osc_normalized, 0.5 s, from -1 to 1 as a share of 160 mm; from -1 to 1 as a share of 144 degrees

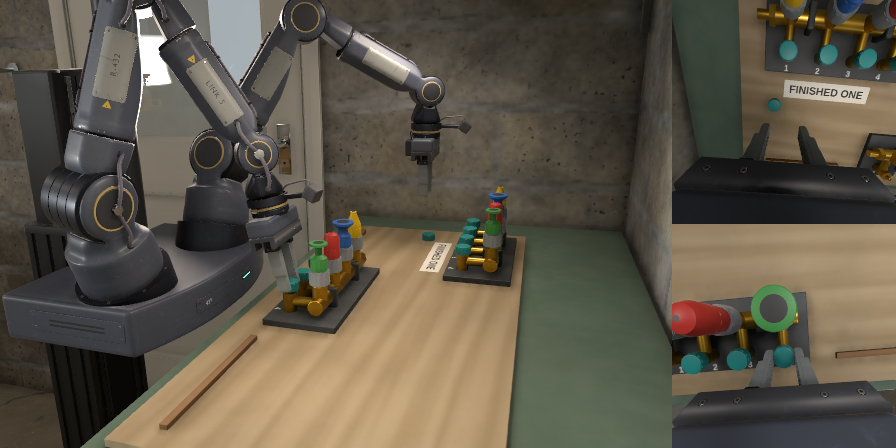R 317 -47 78, 21 0 -98, 1 -100 0, 29. L 461 430 144, 0 0 -100, 1 -100 0, 40. Base. Camera 715 -909 447, -32 91 -27, 94 33 -3

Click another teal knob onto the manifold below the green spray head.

[-0.001, -0.002, -0.050, 0.000, 0.000, 0.000, 0.99, 0.000, 0.000, 0.000, 0.000, 0.000, 0.000, 0.27, 0.000, 0.000, 0.000]
